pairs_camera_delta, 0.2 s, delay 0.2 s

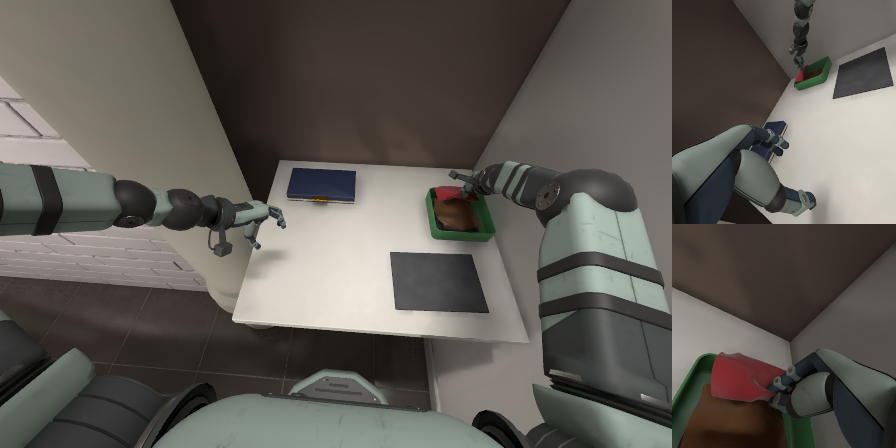R 399 -96 798, -12 47 87, 57 -69 45, 0, tips 8 30 105, 19 38 104, 6 43 106, -8 36 47. L -155 24 593, 19 61 77, -65 67 -36, 60, tips 13 -3 104, 20 -76 106, 5 -75 105, -8 -34 56. Base. Head 5 54. Camera 672, 0 -58 -81

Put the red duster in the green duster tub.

R: position x=-1 y=+21 z=-7 rotation rx=-2.6 ry=-3.7 rz=+0.7 thumb thumb_x=+9 thumb_y=+34 thumb_z=-18 index index_x=-6 index_y=-13 index_z=-8 middle middle_x=-3 middle_y=-17 middle_z=-11 ring ring_x=+0 ring_y=+0 ring_z=+0 | L: position x=+0 y=+0 z=+0 grip=+1 thumb thumb_x=+0 thumb_y=+0 thumb_z=+0 index index_x=+0 index_y=+0 index_z=+0 middle middle_x=+0 middle_y=+0 middle_z=+0 ring ring_x=+0 ring_y=+0 ring_z=+0 | base forward=+0 left=+0 turn_left=+0.0
